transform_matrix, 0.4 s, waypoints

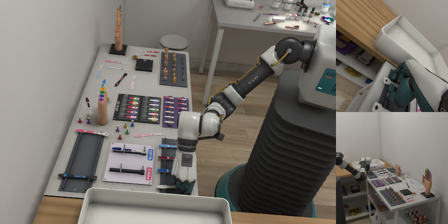R 570 -368 7, 0 0 -100, 94 34 0, 4, tips 17 33 106, 18 61 107, 7 44 67, -10 41 59, -22 41 53. Base. Camera 1242 -270 854, -75 -22 -63, -36 93 11
matrix: -0.338 0.941 0.003 0.570 0.941 0.338 0.001 -0.368 0.000 0.003 -1.000 0.007; gripper: 0.004; thumb: 0.017 0.033 0.106; index: 0.018 0.061 0.107; middle: 0.007 0.044 0.067; ring: -0.010 0.041 0.059; little: -0.022 0.041 0.053
base: 0.000 0.000 0.000

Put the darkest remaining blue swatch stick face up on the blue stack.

matrix: -0.343 0.940 0.000 0.578 0.940 0.343 0.001 -0.388 0.001 0.000 -1.000 0.048; gripper: 0.006; thumb: 0.018 0.031 0.106; index: 0.018 0.062 0.107; middle: 0.007 0.044 0.072; ring: -0.010 0.039 0.062; little: -0.022 0.041 0.056
